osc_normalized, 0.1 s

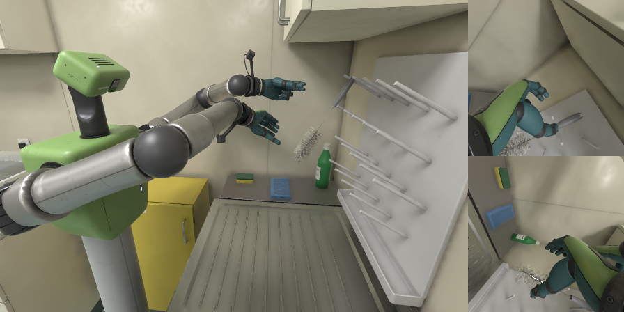R 534 290 371, 80 21 -56, -24 97 2, 90, tips 15 -6 124, 21 99 126, 4 99 125, -13 100 122, -27 99 105. L 610 366 540, 99 -13 -5, -13 -98 12, 60, tips 15 -9 125, 24 -85 125, 6 -85 125, -10 -40 66, -21 -39 60. Camera 598 -526 615, -24 90 -36, 97 25 -2

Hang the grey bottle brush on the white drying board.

done
